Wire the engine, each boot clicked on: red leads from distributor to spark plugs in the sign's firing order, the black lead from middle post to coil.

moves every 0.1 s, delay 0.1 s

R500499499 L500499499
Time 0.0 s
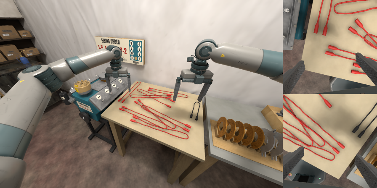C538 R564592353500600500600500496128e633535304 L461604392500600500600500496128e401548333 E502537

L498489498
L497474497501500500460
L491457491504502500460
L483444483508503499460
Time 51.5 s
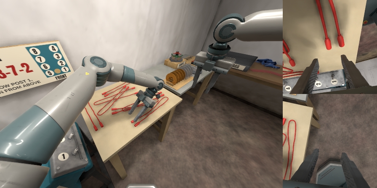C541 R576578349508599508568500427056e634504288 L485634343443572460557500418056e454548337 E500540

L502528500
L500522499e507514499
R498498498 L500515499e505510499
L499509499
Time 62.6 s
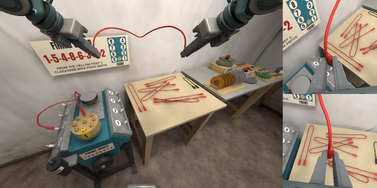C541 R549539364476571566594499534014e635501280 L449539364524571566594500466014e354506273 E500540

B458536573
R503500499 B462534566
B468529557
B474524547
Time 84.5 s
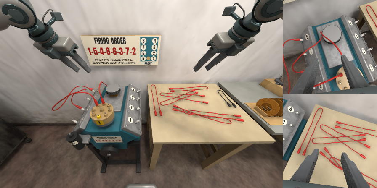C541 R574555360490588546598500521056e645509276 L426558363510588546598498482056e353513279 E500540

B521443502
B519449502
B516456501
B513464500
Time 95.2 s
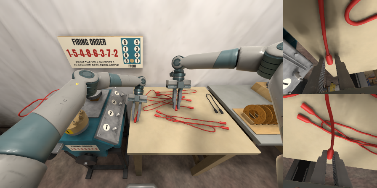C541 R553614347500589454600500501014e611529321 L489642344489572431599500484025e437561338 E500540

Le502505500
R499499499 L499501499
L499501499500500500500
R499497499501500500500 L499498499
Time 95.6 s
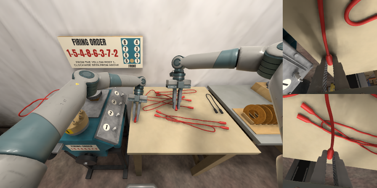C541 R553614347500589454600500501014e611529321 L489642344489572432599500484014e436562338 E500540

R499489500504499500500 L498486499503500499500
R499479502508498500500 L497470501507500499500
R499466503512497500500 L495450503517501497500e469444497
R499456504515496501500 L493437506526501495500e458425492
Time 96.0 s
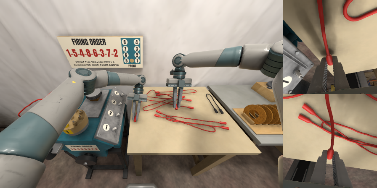C541 R553610347501591459600500502014e613525318 L489636344489577437599500484014e432555337 E500540

R498448505518495501500 L492430508535502493500
R499444506520494501500 L490429510540502492500
R499441507521494501500e513464473 L488428512542503491500
R498439509522494502500e513465471 L484427513543503491500
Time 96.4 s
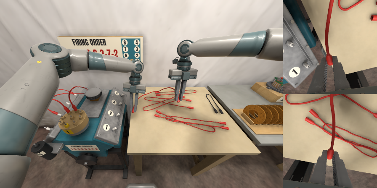C541 R553594350501598479600500508014e618515311 L486615348494596472598500481014e415528332 E500540

R498439510524494503500 L479424514541504491500
R497438510525493503500 L474422514539504491500e443441450
R497438511527493504500 L469421514535505492500e441453448
R497438512529492505500 L465422514532505492500e441464447
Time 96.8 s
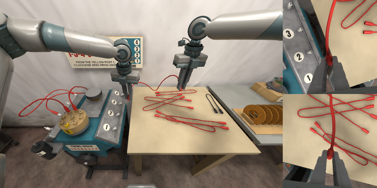C541 R552575354499600505599501515014e623505301 L479591353504599515597500477014e397508317 E500540

R497439513530492506500 L461423513529505493500e440476447
R496440514531492506500 L458424513526504493500e440486447
R496444514531492507500 L456425512524504494500e441495447
R495447513530492508500 L455426512523504493500e444502448
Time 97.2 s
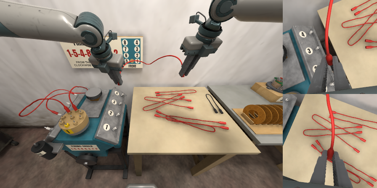C541 R551556358491593536597500524014e630501290 L466568358513589543596500472014e378501300 E500540

R495453511528492508500 L457429512522505494500e448507450
R496459510525493508500 L459433511520504494500
R496466508522494507500 L464441509518504495500
R497472507518495506500 L470452507514503495500
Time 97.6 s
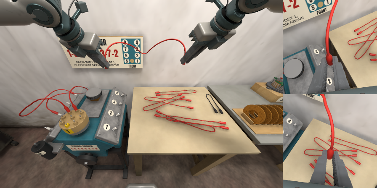C541 R550543362480578559595501532014e638503283 L454547362521577560595500467014e363504286 E500540

R498481504512497504500 L480468504510502497500
hold
R500495500503499501500
hold
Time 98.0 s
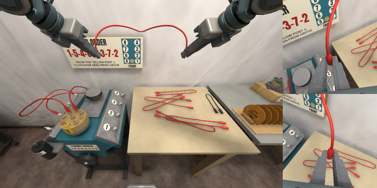C541 R550539363476571566594500534014e641505281 L449539363524571566594500466014e358507281 E500540

hold
hold
hold
L500499499
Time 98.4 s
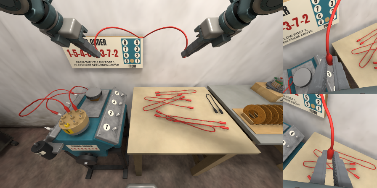C541 R550539363475570566594500535014e641506280 L449539363524571566594500466014e358507280 E500540

L501499499
hold
hold
hold
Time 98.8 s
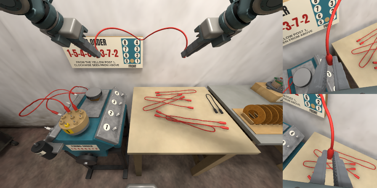C541 R550539363475571566594500535014e641506280 L449539363524571566594500466014e358506281 E500540

hold
hold
hold
hold
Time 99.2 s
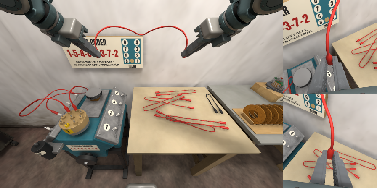C541 R550539363475571566594500535014e641506280 L449539363524571566594500466014e358506281 E500540

hold
hold
hold
hold
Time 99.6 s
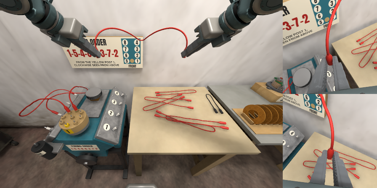C541 R550539363475571566594500535014e641506280 L449539363524571566594500466014e358506281 E500540

hold
hold
hold
hold
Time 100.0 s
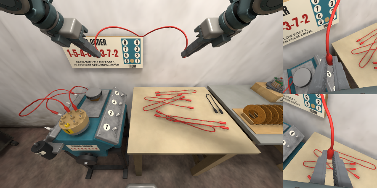C541 R550539363475571566594500535014e641506280 L449539363524571566594500466014e358506281 E500540

B499501500
B496506500
B490515500
B482525500
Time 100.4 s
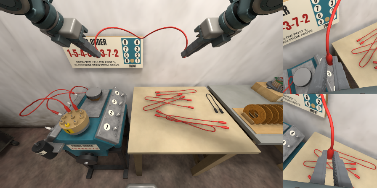C541 R550539363475571566594501535014e640505279 L449539363524571566594501466014e357506280 E500540

L496498496501500499500 B475534500
L495498495 B469542500
B465549499
B463553499
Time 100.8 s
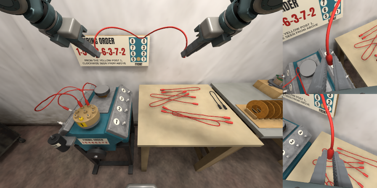C541 R549538363475570566594500535014e640505280 L449539363524571567594500466014e357507280 E500540

B462554499
B461554500
B462552500
B465549500
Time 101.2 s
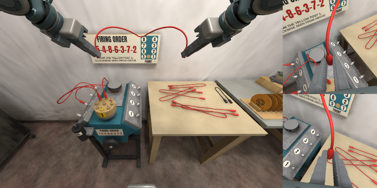C541 R550539363475571566594500535014e641506280 L449539363524571567594500466014e358507281 E500540

B469543499
B474536499
B480528500
B487518500
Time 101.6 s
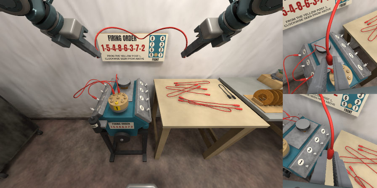C541 R550538364476571567594500535014e642506281 L449539364525570567594500466014e359507282 E500540

B494508500
hold
hold
hold
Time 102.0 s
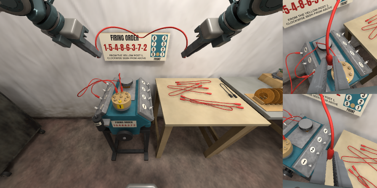C541 R550539364475571566594500535014e641506280 L449539364524571566594500466014e358507281 E500540

hold
hold
hold
hold
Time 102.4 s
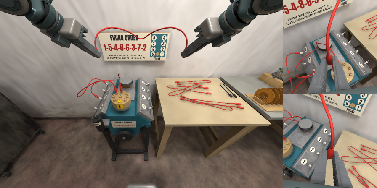C541 R550538363475570566594500535014e641506280 L449539363524570567594500466014e358507281 E500540

hold
hold
hold
hold
R498508509498503501500 L508513502501502500500
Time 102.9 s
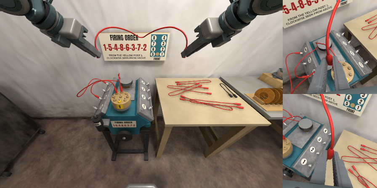C541 R550539363475571566594500535014e641506280 L449539363524571567594500466014e358507281 E500540

R496519522496507503500 L518528507501504499500
R494533537493511505500 L529548512502507499500
R492542548492514506500 L535561517503508498500e509522532
R490548554491516508500 L538570519503509498500e512526536
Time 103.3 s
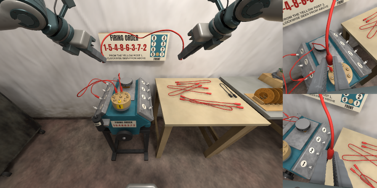C541 R548547373478574564596506526014e636506288 L456550367528569566592500461014e360511287 E500540

R489550557492518509500e469510545 L538574519503509498500e514530539
R489550557492518510500e468514545 L535576519502508498500e515536541
R490549556493518511500e468517543 L531576519502506498500e516541541
R490545551494517511500 L524572519e516541537
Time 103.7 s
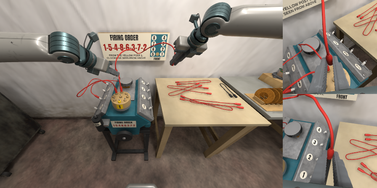C541 R545562390482578560598517506014e627510301 L467574373535567565588499453014e364520299 E500540

R492539545496515510500 L519565517501503499500
R493531536497512508500 L513553514
R495524528498510506500 L509542511
R497515518499507504500 L506526506
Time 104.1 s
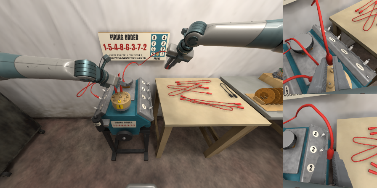C541 R542574403484579559596527491014e620515310 L472592378537567565587499451014e368531307 E500540

L503514503
hold
hold
hold
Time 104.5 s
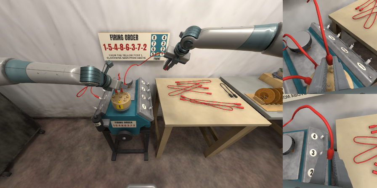C541 R542576406484579559595528487014e619517312 L473596379537567565587499451014e369534309 E500540

hold
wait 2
R501499499
hold
hold
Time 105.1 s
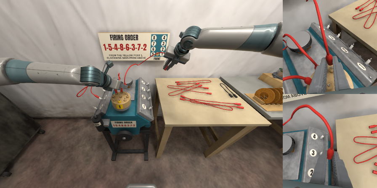C541 R542576406484579559595528487014e619517312 L473596379537567565587499451014e369534309 E500540

hold
L501504498501500501500
L502509498501501501500
L502514497
L501515498
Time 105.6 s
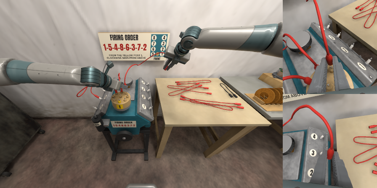C541 R542576406484579559595528487014e619517312 L473598379537567565587500451014e369536309 E500540

L500515498e503508504
L500515499e502509504
L500515499
L500516498499500501500
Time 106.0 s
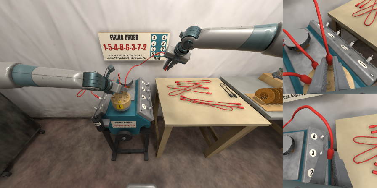C541 R542576406484579559595528487014e619517312 L473603379537566565587500450014e370538310 E500540

L499518497498500501500
L500521498496500502500
L500521497
L500520497495500502500
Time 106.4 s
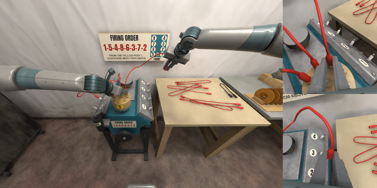C541 R542576406484579559595528487014e619517313 L473605380537566565587501450014e370540311 E500540

L500512498497500501500
L501505498498500500500
L501500499499500500500
L501497499500500500500
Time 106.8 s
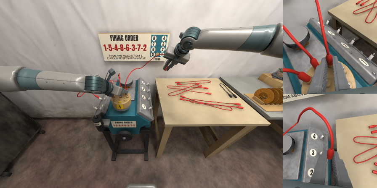C541 R542576407484579559595528487014e618517313 L473606380537566565587501451014e369541311 E500540

L502496499
hold
hold
hold
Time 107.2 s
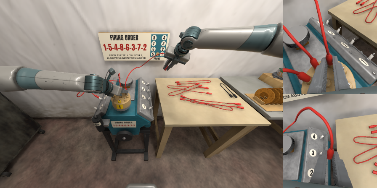C541 R542576406484579559595528487014e619517312 L473606379536567565587501451014e370540311 E500540

hold
hold
hold
L501499499500500500500
hold
hold
hold
L500499499
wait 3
L501499499500500500511
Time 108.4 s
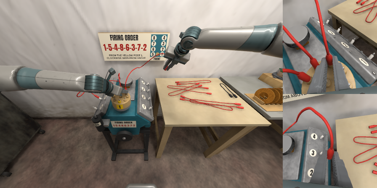C541 R542576406484579559595528487014e619517312 L473606379536567565587501451014e370540311 E500540

hold
hold
L500499499
L499498498
R498506501499503503500 L496490492501500499500
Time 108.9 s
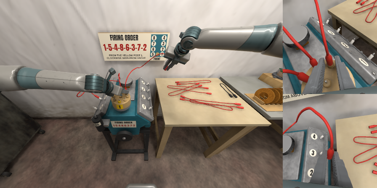C541 R542576406484579559595528487014e619517312 L473606379536567565587501451025e370540311 E500540

R497514505498506506500 L493480484
R495525510497510510500 L488467476
R493533514497513513500 L484456470e480474474
R491542517497517516500 L482445467e478466468
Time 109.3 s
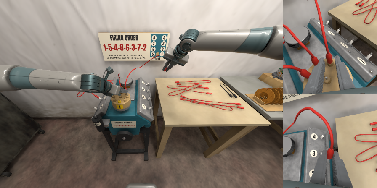C541 R541581408483580558592534480014e618521315 L471599375536566565587500451025e365536306 E500540

R489549520498519518500 L481436467e479461464
R488554522499520518500 L480430469499500501500e481460462
R486557523500518518500 L476427474497498501500e483460460
R485558523501516515500 L464432479494495503500
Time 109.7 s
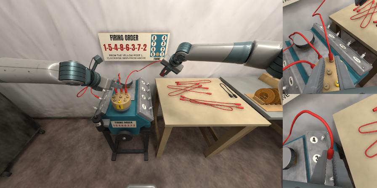C541 R538596415480578559579549462014e615532320 L464580365536567565587501451025e359524294 E500540

R484558522502513513500e481544520 L452439484490491504500
R483555521502510509500e478541519 L438451488486487506500
R483552518502507507500e478539517 L430462491483484507500
R484546515501505504500e479535514 L431473494482484506500
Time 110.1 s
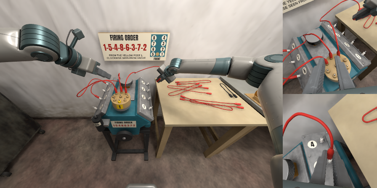C541 R533612421479575563566558453014e611542325 L452564361529573562591500458025e355517284 E500540

R486540512e478529513 L436480496483485505500
R488533510 L447486497485487504500
R491526508 L457489497488489503500
R494517505 L472493498
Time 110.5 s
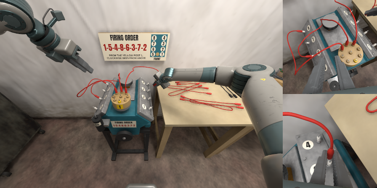C541 R529626426479574564562561451014e605551329 L432557360515584552596499473025e352514277 E500540

L485496498496496502500
hold
hold
hold
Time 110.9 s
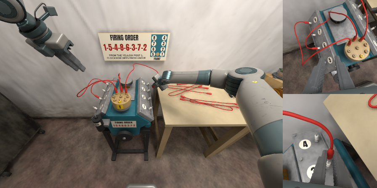C541 R527631428479574564562561451014e602554330 L425555359511588546598499479025e352514276 E500540

hold
hold
hold
L502498499
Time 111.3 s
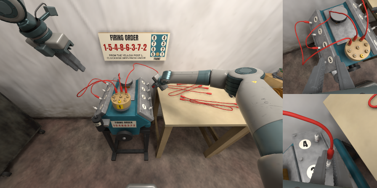C541 R527631428479574564562561451014e602554330 L425555359510588546598499479025e352514277 E500540

hold
R501499499
hold
L501499499
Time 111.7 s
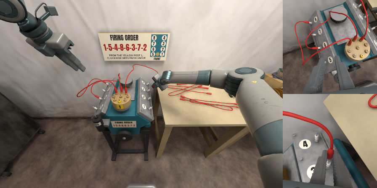C541 R527631428479574564562561451014e602554330 L425555359510588546598499479025e353514277 E500540

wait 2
R497504498500501501500
R493508498
R490511498
R489511499501501501500
R489510499
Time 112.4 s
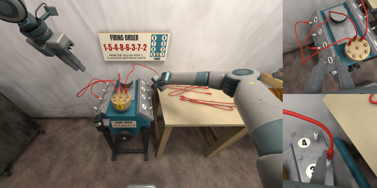C541 R525633427479574564561561450014e601556330 L425555360510588546598499479025e352514277 E500540

R489510499
R490510499500500500500
R489510498499499501500
R486514497498498502500e488507504
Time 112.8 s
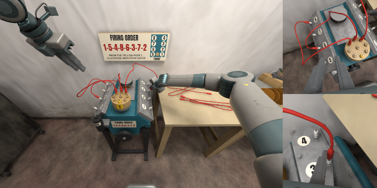C541 R522636428480573566561562450014e598559332 L425555360510588547598500479025e352514277 E500540

R482517497497497502500
R481519497497496502500
R481519497496496502500
R486515497497497501500
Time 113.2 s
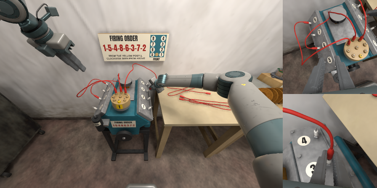C540 R521636429479572566560562450014e596560334 L425555360510588547598500479025e352514279 E500540

R492510498498498500500
R499502499500499500500
R501500500500500500500
R501499500
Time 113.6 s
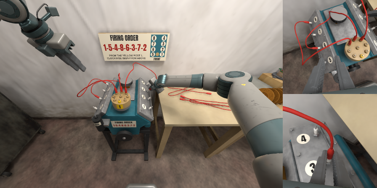C541 R521637428479573565561562450014e597560333 L425555360510588546598500479025e352514278 E500540

hold
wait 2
R501499499 B500500500
hold
hold
